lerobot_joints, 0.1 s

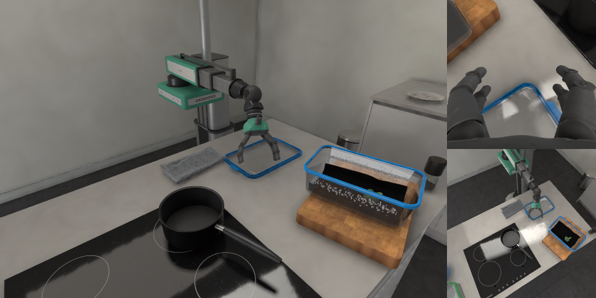R joints -86 95 126 -20 -57 124, 177 829 989, 33 53 -79, 85 -53 0, 118, tips 19 -67 147, 18 67 147, -18 67 147, -18 -67 147. Torso joints 852. Camera 752 1405 1495, -51 -70 -50, -80 60 -3
{"j1.pos": -86.1, "j2.pos": 94.6, "j3.pos": 126.3, "j4.pos": -20.2, "j5.pos": -56.8, "j6.pos": 124.0, "grip.pos": 93, "thumb_x.pos": 18.9, "thumb_y.pos": -67.1, "thumb_z.pos": 147.1, "index_x.pos": 18.4, "index_y.pos": 66.7, "index_z.pos": 146.8, "middle_x.pos": -18.4, "middle_y.pos": 66.7, "middle_z.pos": 146.8, "ring_x.pos": -18.4, "ring_y.pos": -66.9, "ring_z.pos": 146.7, "t1.pos": 852.4}

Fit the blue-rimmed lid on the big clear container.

{"j1.pos": -86.1, "j2.pos": 94.9, "j3.pos": 126.6, "j4.pos": -20.2, "j5.pos": -57.0, "j6.pos": 124.0, "grip.pos": 94, "thumb_x.pos": 18.9, "thumb_y.pos": -67.1, "thumb_z.pos": 147.0, "index_x.pos": 18.4, "index_y.pos": 67.1, "index_z.pos": 146.7, "middle_x.pos": -18.4, "middle_y.pos": 67.0, "middle_z.pos": 146.7, "ring_x.pos": -18.4, "ring_y.pos": -67.3, "ring_z.pos": 146.6, "t1.pos": 845.1}
